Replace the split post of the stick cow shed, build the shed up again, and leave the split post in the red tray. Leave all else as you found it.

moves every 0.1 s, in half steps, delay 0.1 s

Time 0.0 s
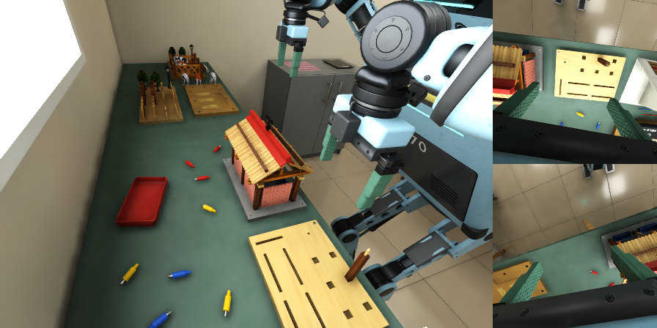C538 R536554446499600500521500402110e592499499 L546563325501600500521500402110e597519268

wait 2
R500500503
R500498508
R501496516499500501500
R502496520e516502512
R503496524499502501500e519502512
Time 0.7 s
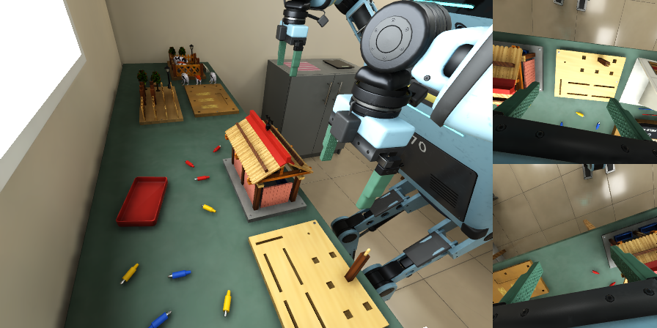C538 R536553447499600499521499402110e592500501 L546563325501600500521500402110e597519268

R504494529499502501500e522506518
R507494534497500503500e525510521
R507496537497500503500e527512524
R510498540497500503500e529516525
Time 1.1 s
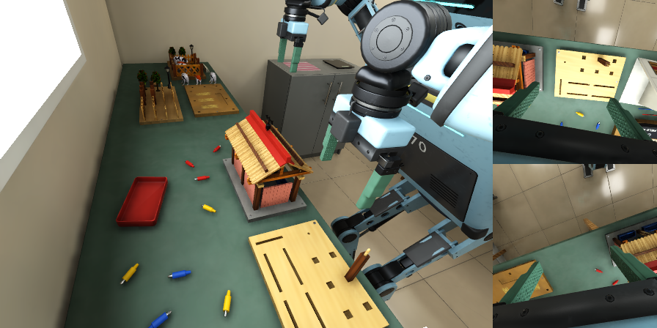C538 R537552454497600497520498402110e599502506 L546563325501600500521500402110e597519268

R509498543496500501500e530520527
R512500543493500501500e531524528
R512502543493498501500e531526528
R515506543493496501500e530530530
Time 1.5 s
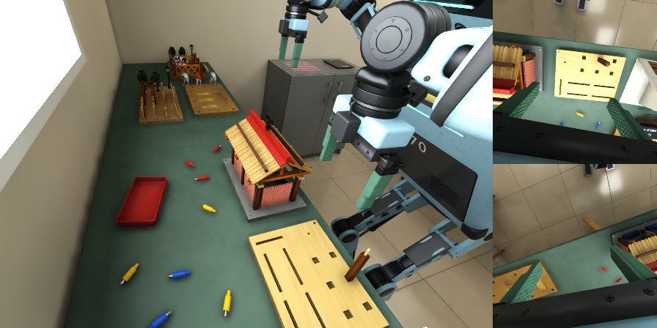C538 R540552463496600493521494402110e605508512 L546563325501600500521500402110e597520268

R515510540493496501500e528536531
R515514537491494502500e527540529
R516516532490492501500e524542527
R514518528490488501500e520546525
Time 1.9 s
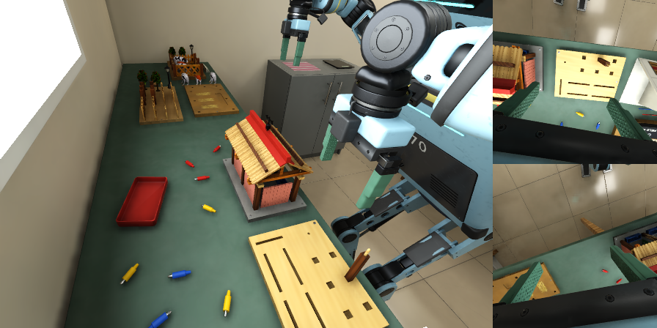C538 R543554472495599486525487404110e611516518 L546563325501600500521500402110e597519268

R513522523490486501500e514552525
R512526516489484500500e509552522
R511528509489482500500e503554519
R508528500489480502500e498556515
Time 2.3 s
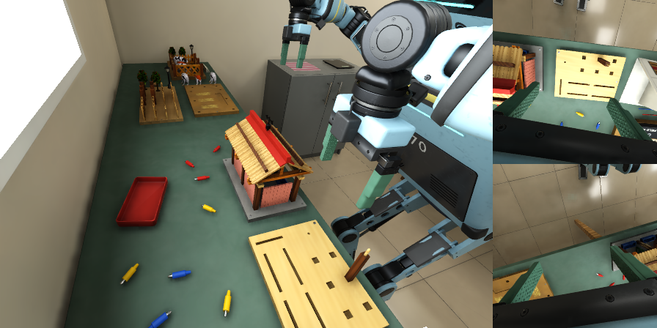C538 R546559476497597477536480409110e613528523 L546563325501600500521500402110e597519268

R505528493489476502500e492554512
R503528486489474502500e483554508
R501526480491472502500e478556506
R498522474493470504500e467550500
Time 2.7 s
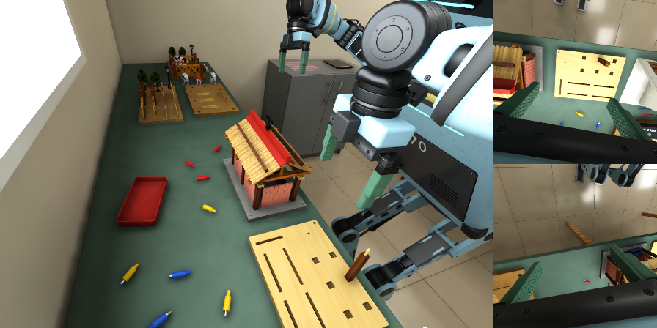C538 R547565474499595469550474417110e612537525 L546563325501600500521500402110e597519268

R497520467493466504500e465542497
R496516463494466505500e461536493
R495514462495466507500e458534490
R493510460498464507500e455528487 Le501500501
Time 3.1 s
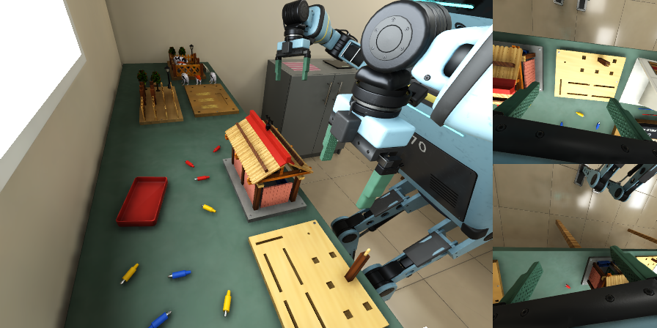C538 R546569467504593465569472434110e605547524 L546563325501600500521500402110e597519268

R493506457500464508500e453520484
R494500452502458509500e444514481
R494498452505460509500e446506479
R495496459505464509500e456498481
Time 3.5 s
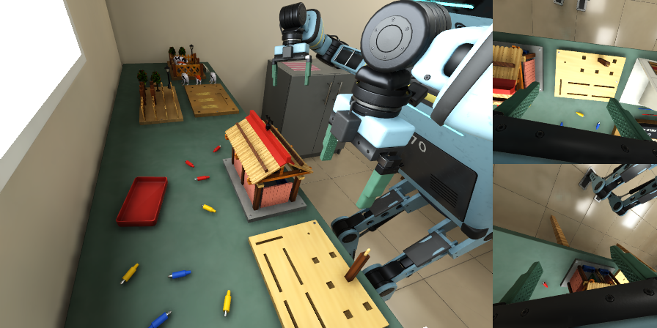C538 R545570457509594467588477458110e592551520 L546563325500600500521500402110e597519268

R497494462507466510500e456492478
R497490464507468510500e457488477
R497490467509470510500e460482477
R497488470511470509500e464476479
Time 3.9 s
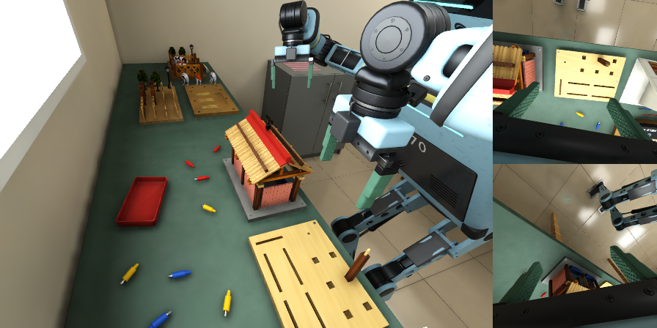C538 R544569448509596475597486481110e583549515 L546563325501600500521500402110e597520268

R497488473511472509500e467478479
R497488476511474509500e471478478 Le501498499
R500490479512476508500e475476479
R499488482512480508500e480472481
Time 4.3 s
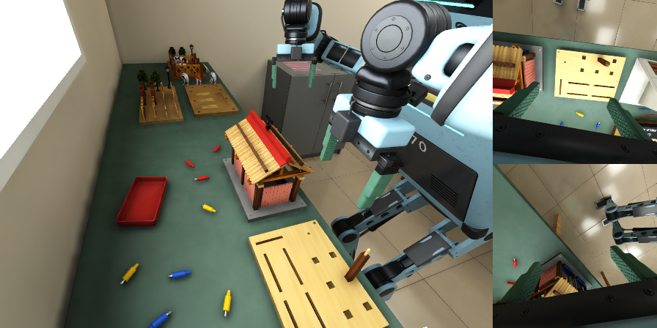C538 R543566443507599485600493501110e576544510 L546563325501600500521500402110e597519268

R499488484510482507500e484474482
R500488489508484506500e486480485
R500490492510486505500e489480488
R499492493510488505500e489482488
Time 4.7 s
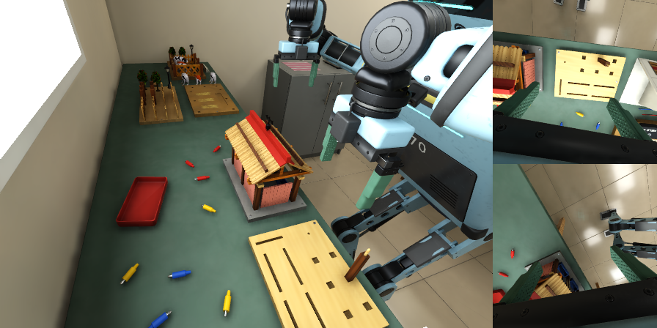C538 R543564440503600493599497512110e574540507 L546563325501600500521500402110e597519268

R499494493507490505500e493482490
R500494494506492503500
R500496497
R499498499501498501500
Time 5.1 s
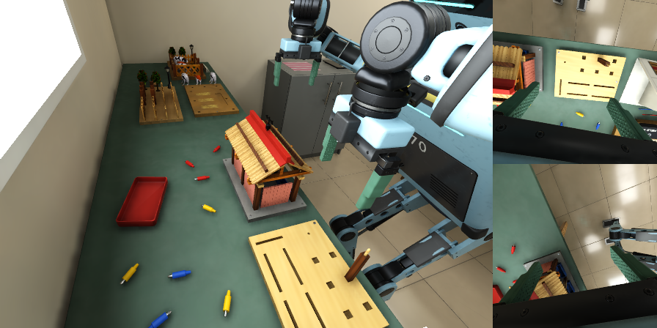C538 R543562438501600499598500521110e572536505 L546563325501600500521500402110e597519268

hold
hold
B501499500
B503496502
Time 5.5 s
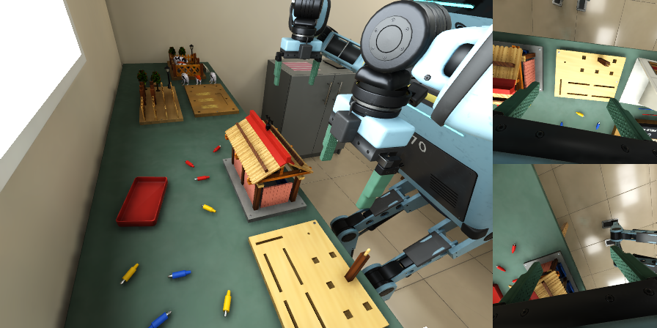C538 R543562438500600500598500521110e571536505 L546563325501600500521500402110e597519268

B508490504
B513483507
B518477509
B522472511
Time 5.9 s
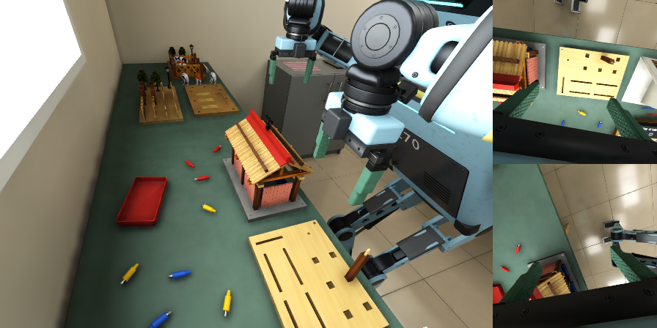C538 R538562440500600500597500522110e566536507 L542563327500600501523500403110e595519271

R499500501 B525469513
B526467514
B527466514
B527466514
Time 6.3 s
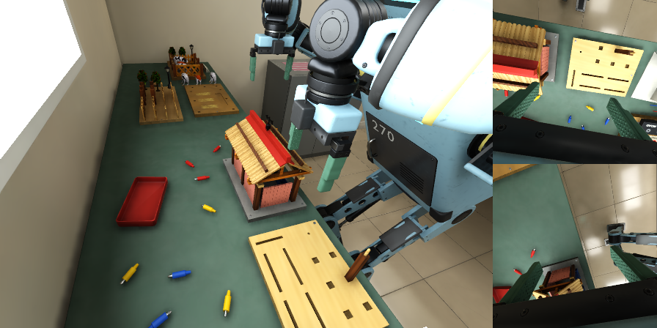C538 R520562448500600500596500527110e544536516 L529563335500600500527500404110e584519281

B526467514
B524470513
B521474511
B517479509
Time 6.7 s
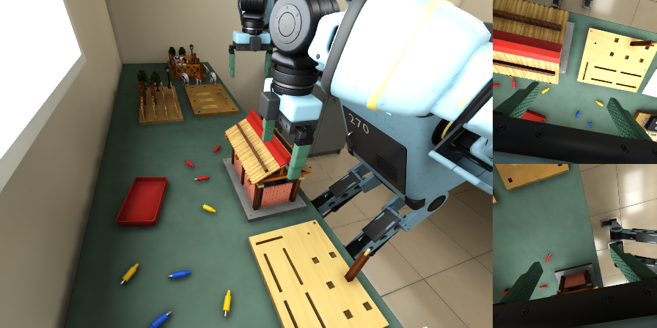C538 R505562453500600500595500530110e529536521 L519563340501600500530500405110e577519288

B512485506
B507491504
hold
hold
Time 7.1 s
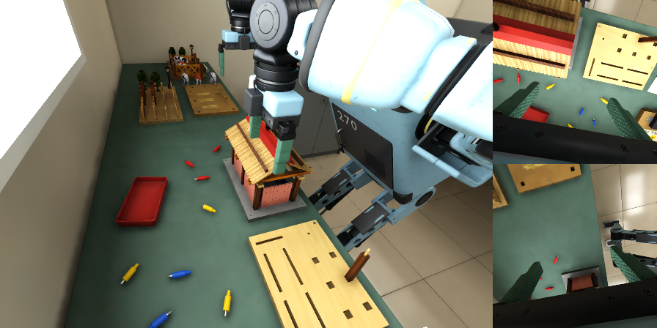C538 R498562455500600500595500532110e520536524 L514563342501600500532500405110e572519292

R508498473500500500460 L512502489500486500460 B500500500
R514496447500500500460e479472465 L522504480500472500460
R519496420500500500460e471460448 L530506470500458500460
R527494402500500500460e462462429 L540506464500448500460
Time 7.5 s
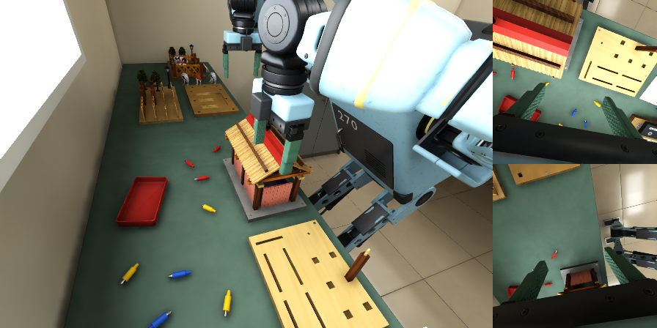C538 R501561444500600500595500532077e515531517 L518564338501600500549500413078e576519288

R532492392500500500460e457466412 L546506458500442500460
R529492389500500500467e460468403 L546506458500440500467
R529494389e466472398 L544506459500440500500
R530494391e474474394 L544506459500440500500
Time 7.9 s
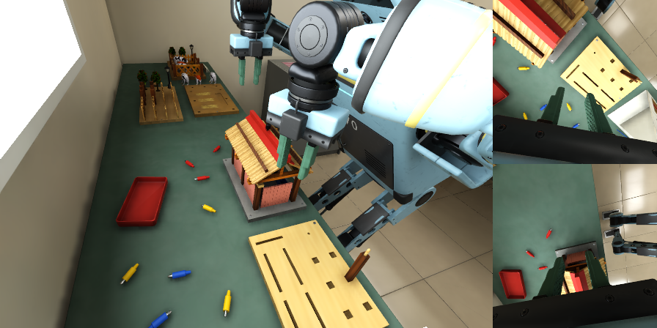C538 R507560424500600500595500532030e509525502 L527565331500600500579500438030e584519283

R530494391e482474394 L546506458500440500500
R530494391e489476393 L546508458500440500500e552520471
R529498389500498500500e496480392 L544508459500440500500e551528472
R529502389e503486391 L544508459500442500500e552528474
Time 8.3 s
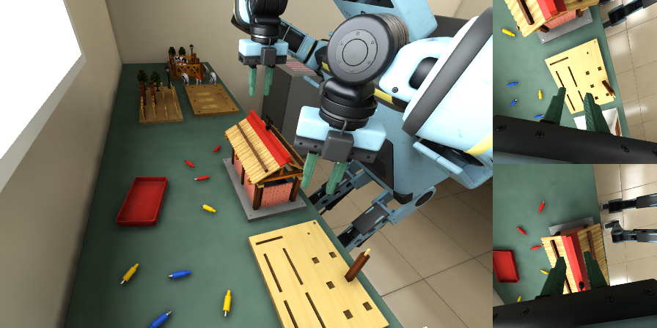C538 R514559400500600500595500532030e504520479 L537567322500600500598500479030e596522276

R529508392e509492394 L544506459500442500500e556522478
R529514398e513498401 L543504461500444500500e550526481
R523518416e513502420 L535504468500454500500e540530485
R517516438 L525506477500466500500
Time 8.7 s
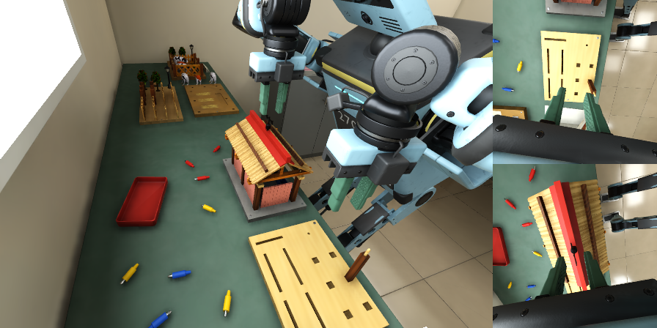C538 R521562376500600501595500532030e507518451 L547568312500600500597500524030e610529271

R507510469 L513504488500480500500
R503504492
hold
R499500501
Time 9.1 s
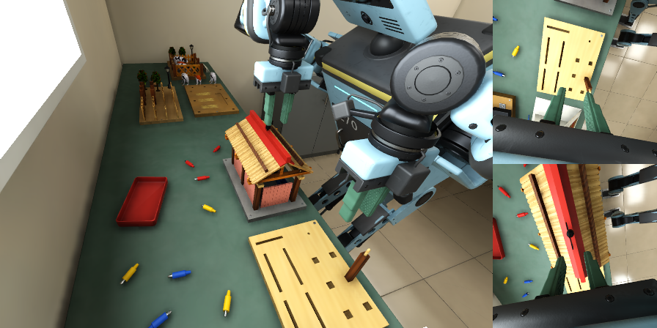C538 R522563372500600500595500532030e508518447 L548569311499600500595500533030e612531270

R499502501
R499516501499500501500
R500534503
R499546501499500501500
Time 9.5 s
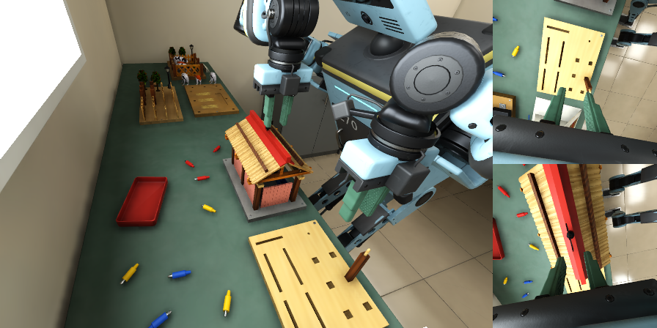C538 R522567372499600500595501533030e507520448 L548569311500600500595500532030e612531270

R500546500499500501500
R500540500
R500532500e497508500
R500518500
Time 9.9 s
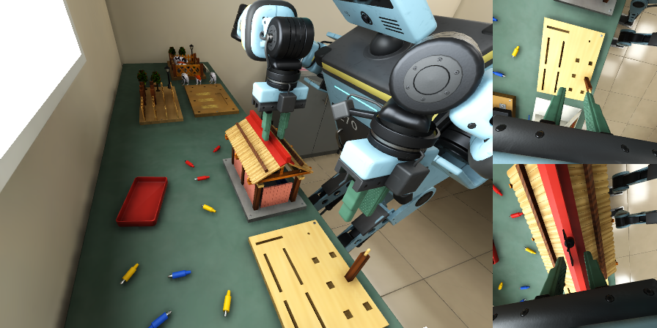C538 R522575372499600499595502533030e505524448 L548569311500600500595500532030e612531270

hold
hold
R499500499500500500477
hold
R500500500
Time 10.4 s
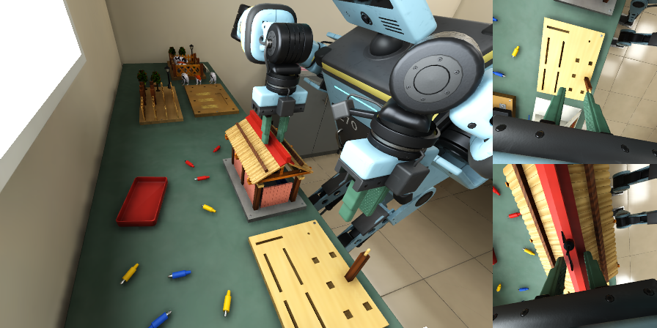C538 R521576372498600499595502533022e505524448 L548569311500600500595500532030e612531270

hold
hold
hold
R500498500
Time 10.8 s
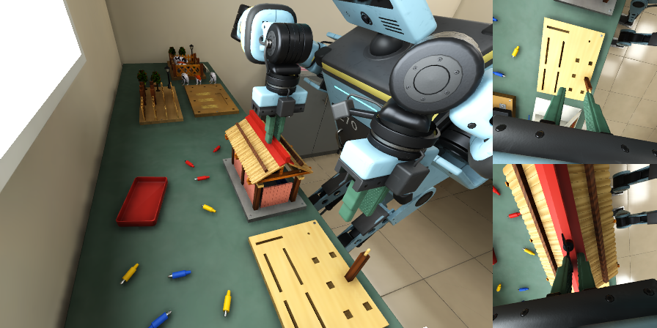C538 R522576372499600499594502533010e505524448 L548569311500600500595500532030e612531270

R500488500
R499474501
R490458507
R477452513
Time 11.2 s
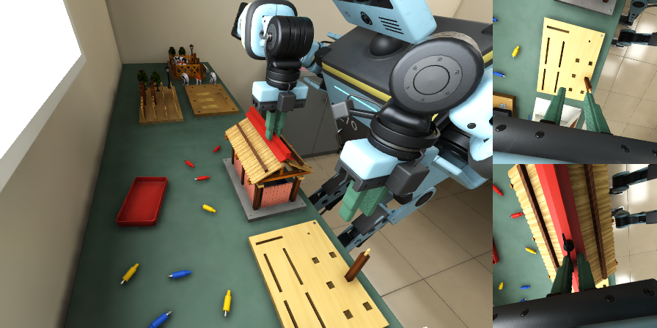C538 R521571372498600499595502533010e506522449 L548569311500600500595500532030e612531270

R447474525
R419508536 L497500506
R405532541e482522546 L483500523502500493500
R406542543 L467502547503500489500
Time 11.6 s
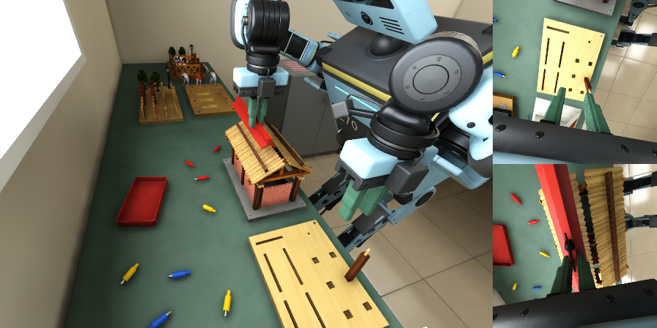C538 R508569378499600499595501533010e504523454 L548569312500600500595500532030e611531270

R409546540 L449504571505500485500
R412550540500500500500 L438506589507500480500
R412550540 L432506598508500479500e381470560
R412552540 L431504599508500479500
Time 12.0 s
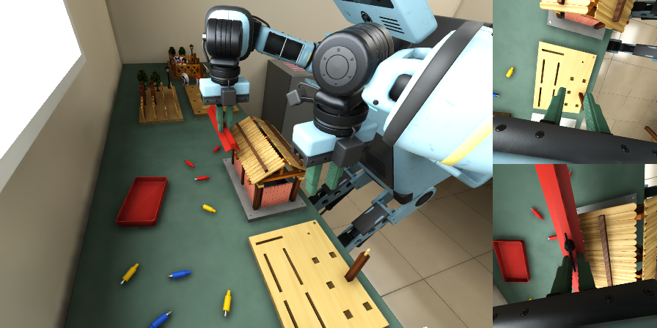C538 R486581388499600499594501533010e500532464 L534570331515599505593484532030e586524280

R413550539500500500500e493526520 L432502598508500479500
R413550539 L432504598508500479500
R412550537 L432506598508500479500
R412554537500500500500 L432506598508500479500
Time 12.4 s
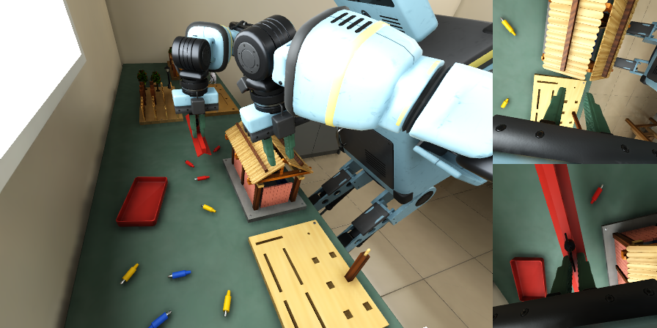C538 R467592396499600500594501533010e499539467 L520570352531594511589467531030e563523298

R413550539499502499500 L432504598508500479500
R415550537 L435504595507500480500
R422554533 L446504577505500485500
R434560528 L459502556505500487500
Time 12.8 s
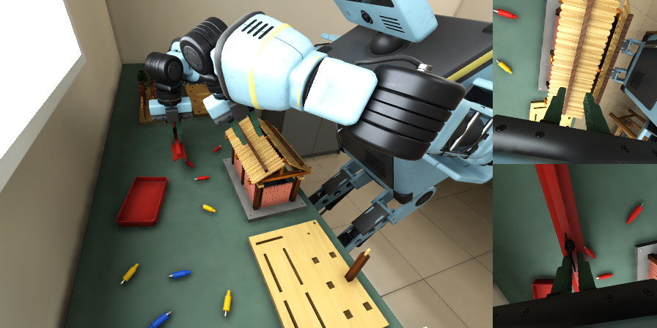C538 R448603405501600499595500532010e498547464 L506571372545588515583452528030e546528322

R458564517 L479500530
R483562505
R497544500e499514493
R500524497e500506497 Le503492500
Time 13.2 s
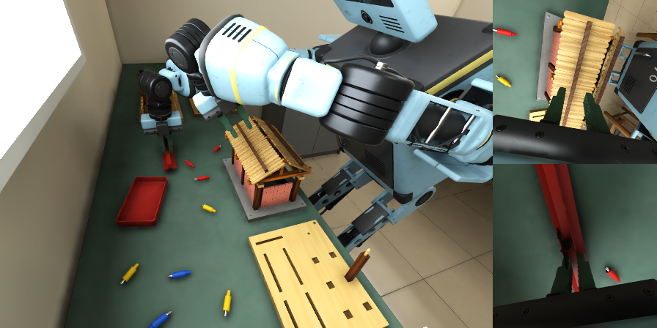C538 R442615407500600500595500533010e498553461 L503571375548586516582450528030e544530328

R500508497
hold
L497500500
hold
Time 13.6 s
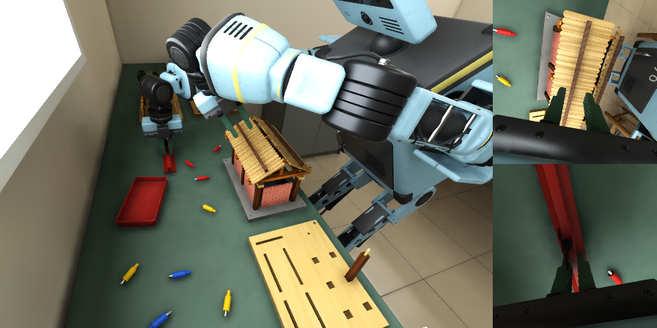C538 R442616407499600500595501532010e498553461 L503571375547587516582450528030e544529328

hold
L507516502501500499500
L514530503
L517540504501500499500
